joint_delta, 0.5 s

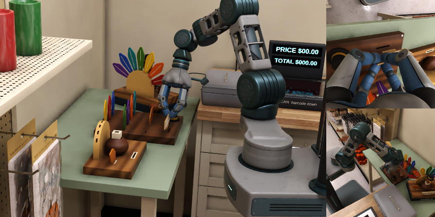R joints 93 -28 25 105 -40 58 -63, 308 -387 79, 21 37 -91, 82 44 36, 5, tips 0 -12 156, 12 0 157, 0 13 157, -12 0 157. Torso joints 582. Camera 461 1396 721, -7 -94 -33, -100 6 4

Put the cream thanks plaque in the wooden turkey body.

R455398413605521443614495t500507496i485500491m500486492r514500492
